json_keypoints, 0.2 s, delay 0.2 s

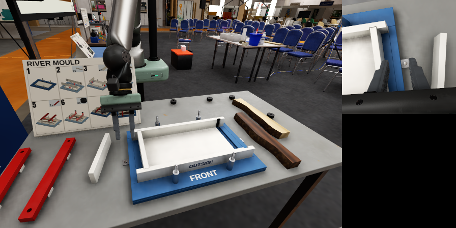R 678 -77 119, 44 -2 -90, -6 -100 0, 31. Base. Camera 1080 -55 437, -81 24 -53, 27 96 3
{"arm": {"points": [624.5, -73.9, 226.5, 679.3, -51.0, 119.1, 676.2, -102.4, 119.0]}, "base": [0.0, 0.0, 0.000]}

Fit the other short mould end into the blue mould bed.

{"arm": {"points": [608.2, -146.5, 216.3, 665.3, -127.7, 108.3, 653.7, -186.0, 108.3]}, "base": [0.0, 0.1, 0.000]}
